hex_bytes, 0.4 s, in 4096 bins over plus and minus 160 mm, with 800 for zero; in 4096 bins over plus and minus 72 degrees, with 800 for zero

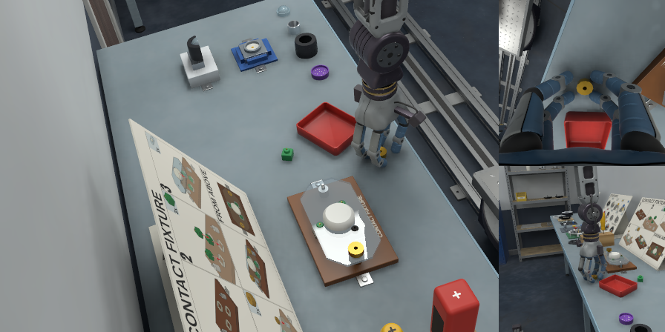R 110 908 859, 0 100 0, -69 0 -72, 25, tips 18 -20 148, 18 21 147, -18 20 147, -18 -20 147. Base. Camera 924, -12 72 68, 99 16 0

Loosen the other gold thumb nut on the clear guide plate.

84B8945C67FC7F28F0D5980082D7EF8007DD8018007DC7F18008267F1800800800
